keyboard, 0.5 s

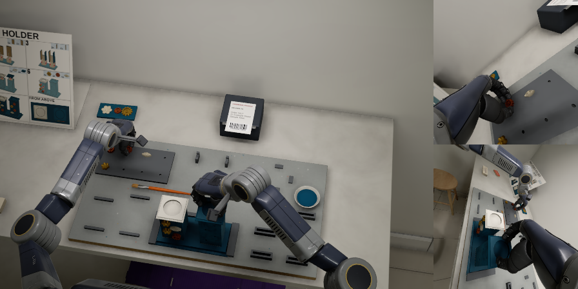R -41 1435 840, 0 100 0, -76 0 65, 42, tips 15 18 124, 23 75 125, 6 75 125, -10 40 66, -21 39 59. L -290 1569 1122, 0 100 0, -18 0 -98, 14, tips 16 -31 124, 24 -61 125, 6 -59 125, -10 -40 60, -20 -38 55. Base. Camera 1621, -1 81 58, 100 2 0

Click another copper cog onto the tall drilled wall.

R> z2 thumb 0 1 0 middle -1 0 0 L> d1 r12 s3 i1 e1 x14
